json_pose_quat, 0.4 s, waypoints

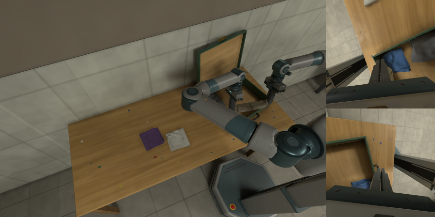R 410 -139 184, -31 4 -95, -94 13 31, 4. L 447 128 184, -32 5 -95, 94 -13 -32, 4. Base. Camera 20 722 1168, 52 -16 -84, -35 -94 -4
{"right": {"position": [0.410, -0.139, 0.184], "rotation": [0.103, 0.648, -0.745, -0.119], "gripper": 0.004}, "left": {"position": [0.447, 0.128, 0.184], "rotation": [0.125, -0.745, -0.647, 0.103], "gripper": 0.004}, "base": [0.000, 0.000, 0.000]}

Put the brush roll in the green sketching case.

{"right": {"position": [0.409, -0.146, 0.180], "rotation": [0.087, 0.557, -0.815, -0.130], "gripper": 0.005}, "left": {"position": [0.507, 0.103, 0.181], "rotation": [0.138, -0.817, -0.554, 0.081], "gripper": 0.005}}
